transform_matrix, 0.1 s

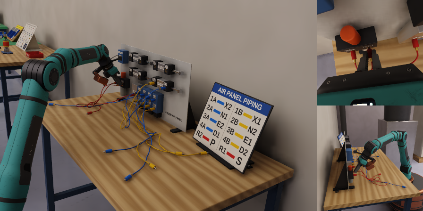R 690 704 124, 53 12 -84, 21 -98 0, 12. Base. Camera 192 -1059 617, 38 87 -32, 92 -38 5
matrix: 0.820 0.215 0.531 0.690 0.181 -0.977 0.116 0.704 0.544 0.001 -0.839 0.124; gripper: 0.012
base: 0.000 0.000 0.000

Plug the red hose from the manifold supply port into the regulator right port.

matrix: 0.814 0.216 0.538 0.699 0.180 -0.976 0.120 0.706 0.552 0.000 -0.834 0.123; gripper: 0.000
